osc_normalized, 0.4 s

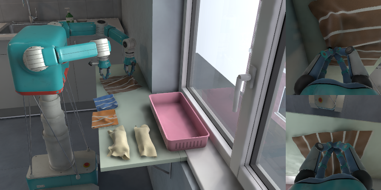R 354 121 60, 0 -1 -100, 60 80 0, 7, tips 0 -10 124, 8 0 123, 0 10 124, -7 0 123. L 523 147 61, -1 -1 -100, -61 -79 1, 5, tips 0 11 121, 1 0 123, 0 -7 122, -11 0 121. Base. Camera 376 -1494 768, 12 88 -47, 99 -14 -1

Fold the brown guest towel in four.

[0.007, 0.008, -0.034, 0.000, 0.000, 0.000, 0.34, 0.000, -0.051, 0.006, 0.066, 0.000, 0.002, 0.000, 0.065, 0.002, -0.059, 0.000, 0.000, -0.001, -0.002, -0.003, 0.000, 0.000, 0.000, 1.00, 0.000, 0.000, 0.000, 0.000, 0.000, 0.000, 0.000, 0.000, 0.000, 0.000, 0.000, 0.000, 0.000, 0.000, 0.000]
